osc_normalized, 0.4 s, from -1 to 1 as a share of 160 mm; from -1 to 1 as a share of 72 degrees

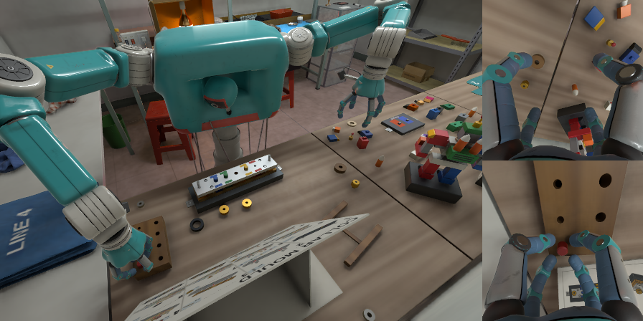R 519 -337 50, -1 0 -100, 69 72 -1, 28, tips 0 -21 123, 21 0 123, 0 20 123, -20 0 123. L 309 379 185, -1 0 -100, -96 28 1, 94, tips 0 54 123, 54 0 123, 0 -54 123, -54 0 123. Base. Camera 803 -151 576, -71 19 -68, 29 96 -3

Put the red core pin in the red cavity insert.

[0.001, -0.002, -0.020, 0.000, 0.000, 0.000, 0.56, 0.000, 0.000, 0.000, 0.000, 0.000, 0.000, 0.000, 0.000, 0.000, 0.000, 0.000, 0.000, 0.000, 0.000, 0.000, 0.000, 0.000, 0.000, -0.49, 0.000, 0.000, 0.000, 0.000, 0.000, 0.000, 0.000, 0.000, 0.000, 0.000, 0.000, 0.000, 0.000, 0.000, 0.000]
